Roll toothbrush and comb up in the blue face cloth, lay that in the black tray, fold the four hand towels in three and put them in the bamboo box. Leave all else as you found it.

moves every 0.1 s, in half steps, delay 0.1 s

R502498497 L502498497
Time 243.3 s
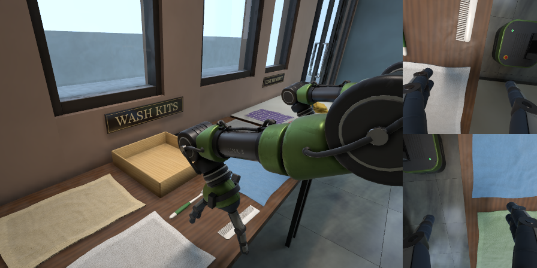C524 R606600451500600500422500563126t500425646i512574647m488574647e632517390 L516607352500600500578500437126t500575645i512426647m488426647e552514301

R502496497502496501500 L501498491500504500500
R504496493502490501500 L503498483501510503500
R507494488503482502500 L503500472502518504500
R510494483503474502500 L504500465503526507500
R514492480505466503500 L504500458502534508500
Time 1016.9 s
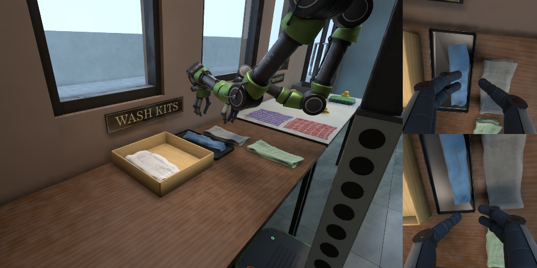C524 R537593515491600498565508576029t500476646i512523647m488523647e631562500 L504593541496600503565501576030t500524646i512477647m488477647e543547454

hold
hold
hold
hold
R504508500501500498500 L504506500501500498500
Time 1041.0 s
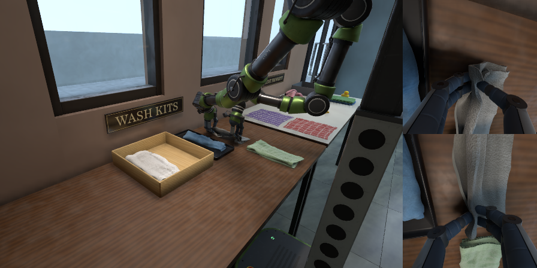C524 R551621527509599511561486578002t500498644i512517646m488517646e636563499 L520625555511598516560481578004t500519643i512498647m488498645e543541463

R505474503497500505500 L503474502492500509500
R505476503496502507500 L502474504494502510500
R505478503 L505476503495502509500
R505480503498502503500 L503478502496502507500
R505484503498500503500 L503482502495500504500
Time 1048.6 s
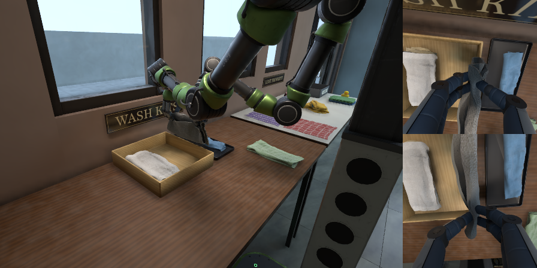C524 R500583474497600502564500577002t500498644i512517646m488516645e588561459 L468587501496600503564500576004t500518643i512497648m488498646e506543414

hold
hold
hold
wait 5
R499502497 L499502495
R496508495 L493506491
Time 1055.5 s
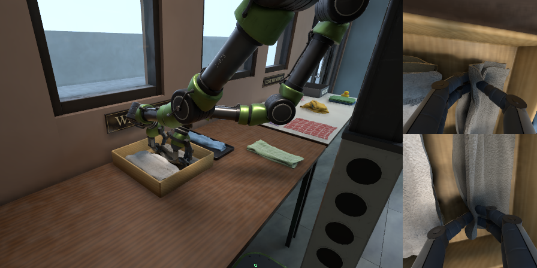C524 R485623459508598516564483575002t500498644i512517646m488517646e578558454 L454623487507598517564483575004t500518643i512497647m488498646e497543407

Rt500520487i500480492m500482493 Lt500479491i500520488m500516491
Rt500503495i500491496m500492497 Lt500491497i500503495m500500497
Rt500482501i500504500m500505500 Lt500505502i500482499m500481501
Rt500476502i500509501m500510501 Lt500511503i500477500m500475501
Rt500475502i500511501m500512501 Lt500513503i500476499m500476500
Rt500485501m500508501 Li500485500m500485500
Rt500495500i500503500m500503500 Lt500503501i500494500m500495500
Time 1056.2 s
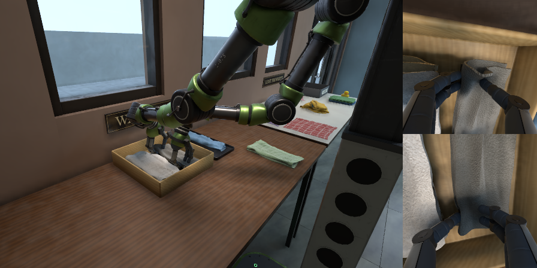C524 R485623458508598515564483575034t500474645i512525647m488525646e578558454 L454623487507598517564483575037t500528645i512474647m488474646e497543407

Rt500501500
Lt500499500i500501500
R501498498 L502498497m500501500
R500498496 L499498495i500501500
R499498495 L498498492
L497498493
R498498496 L498498492
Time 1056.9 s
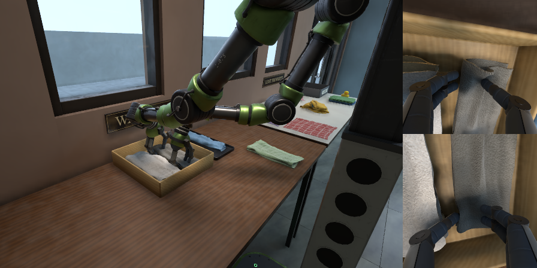C524 R485623458508598516564483575037t500473645i512527646m488526646e577558454 L453623486507598517564483575040t500529646i512472647m488472647e497543407

R499498495 L497498493
R499498495 L496498491
R500500496 L497498493
hold
hold
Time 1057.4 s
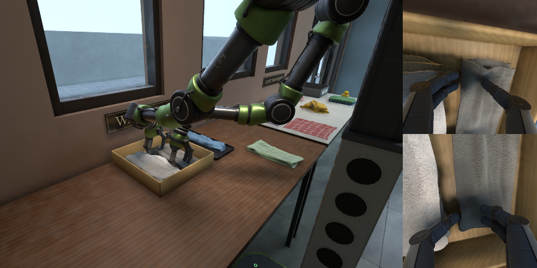C524 R484623457508598516564483575037t500473645i512527646m488526646e577558454 L452623485507598517564483575040t500529646i512472647m488472647e497543406

hold
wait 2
R501488498 L503488499499500502500
R501476498499502502500 L503476499498502503500
R503464499495502504500 L504464498495502504500
R506456501494502506500 L505456499494500506500
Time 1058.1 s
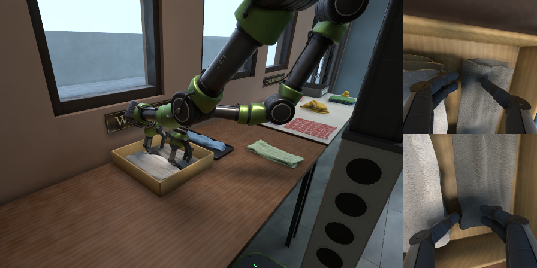C524 R484621457507599515564484575037t500473645i512527646m488526646e577558454 L452621485506599516565484575040t500529646i512472647m488472647e497544406

R507450504494500506500 L507450500494500506500
R511446504494500506500 L512446503494500506500
R515444506492500505500 L513442505491500507500
R520442510492500505500 L516442507491500507500
R523442512492500505500 L521442508492500505500
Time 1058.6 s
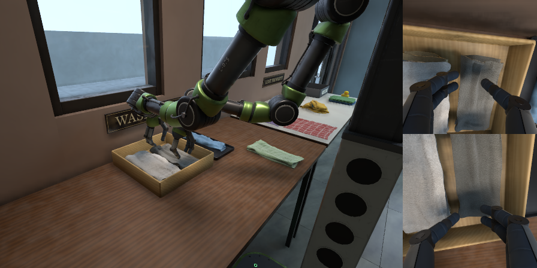C524 R486610458503599510565490575037t500473645i512527646m488526646e581559455 L453610485501599511565491575040t500529646i512472647m488472647e501547404

R528444512494500506500 L525444508492500505500
R533450515494500506500 L531446511492500505500
R536452514495500504500 L532450512492500505500
R536458514493498503500 L534458513493500503500
R534464513 L533464511495500501500
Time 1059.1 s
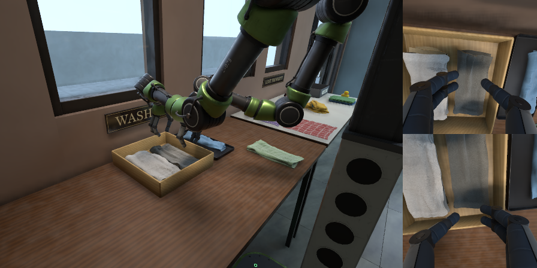C524 R492599461499600505566497575037t500473645i512527646m488526646e586561455 L459599488498600505566497575040t500529646i512472647m488472647e505548405

R529470510496500502500 L529470510495500501500
R525476508 L524474507
R516484505499500502500
L509492501
hold
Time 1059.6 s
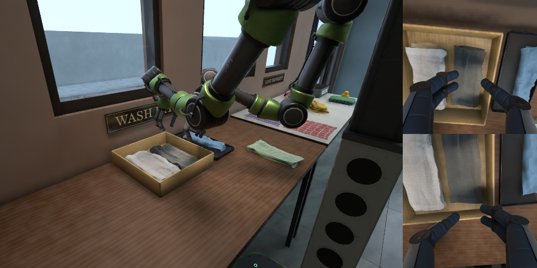C524 R497593463497600503565500576037t500473645i512527646m488526646e591562456 L464593489497600502566500576040t500529646i512472647m488472647e507548407

hold
hold
B498499500
B493494500
B485487500
B476480500
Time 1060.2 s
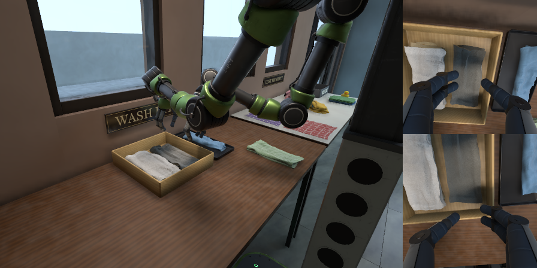C524 R498593463498600503565499576037t500473645i512527646m488526646e592562456 L465594489497600502566500576040t500529646i512472647m488472647e509548407

B469473500
B462468500
B457464500
B453460499
B451457499
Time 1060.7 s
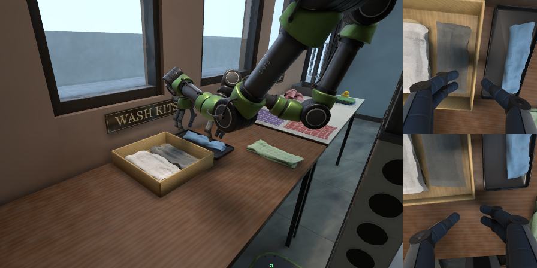C524 R521593463497600503565500576037t500473645i512527646m488526646e616562456 L489593490497600502566500575040t500529646i512472647m488472647e532548407

B449456500
B448456500
R503498499 B449457500
B451459499
B455462499
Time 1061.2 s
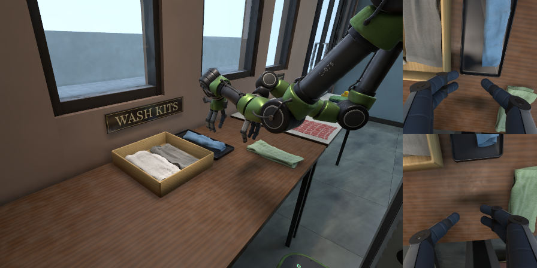C524 R561593464497600503565500576037t500473645i512527646m488526646e658562457 L529593491497600502566500575040t500529646i512472647m488472647e574548408

B460466500
B466471500
B472476500
B479483500
B487489500
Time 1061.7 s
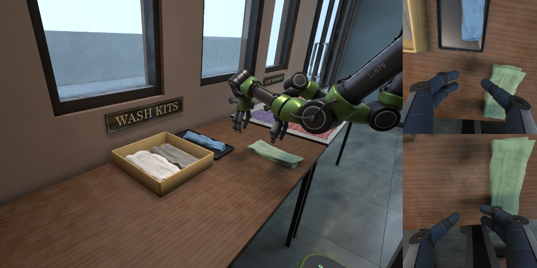C524 R585593465497600503565500576037t500473645i512527646m488526646e678561457 L552593492497600502566501575040t500529646i512472647m488472647e594548409

hold
hold
hold
hold
hold
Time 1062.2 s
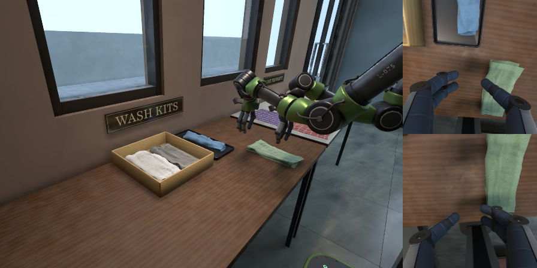C524 R588593465497600503565500576037t500473645i512527646m488526646e682561457 L556594492497600502566500575040t500529646i512472647m488472647e599548409

hold
hold
hold
hold
hold
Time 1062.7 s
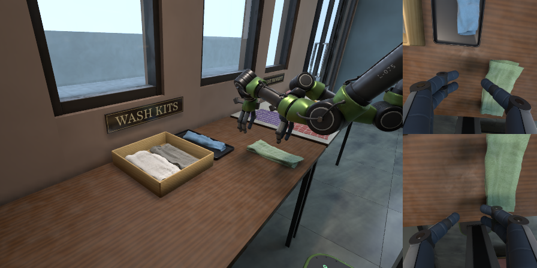C524 R589593465497600503565500576037t500473645i512527646m488526646e683562457 L556593491497600502566500575040t500529646i512472647m488472647e599548409

hold
hold
hold
hold
hold
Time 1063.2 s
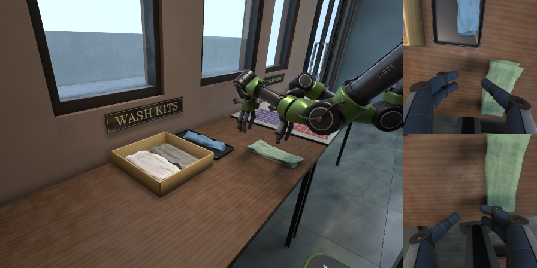C524 R589593465497600503565500576037t500473645i512527646m488526646e683562457 L556593491497600502566500575040t500529646i512472647m488472647e599548409

hold
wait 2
R508506502501500498500t500502500i500499500m500499500 L508506502t500499500i500501500m500501500
R513516505t500508498i500494499m500495499 L514514508501500498500
R520526510505500496500t500503500i500498500m500498500 L521524512502500497500
R523532512506500494500t500508498i500493499m500493499 L525530517503502495500
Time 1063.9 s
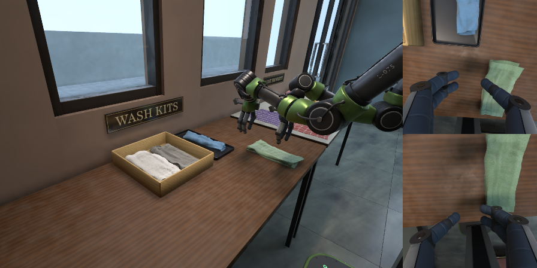C524 R590594465498600503565499576033t500475645i512525646m488526646e683562457 L557594492497600503566500575039t500528646i512472647m488472647e599548409

R527536514506500494500t500496501i500502501m500501501 L528536519506502494500
R529540515507502492500 L532540521506502494500
R530544516507502492500 L533544522506502494500
R532546517507500492500i500502500 L535546523506502494500
R532546517507500492500 L534546525506502494500
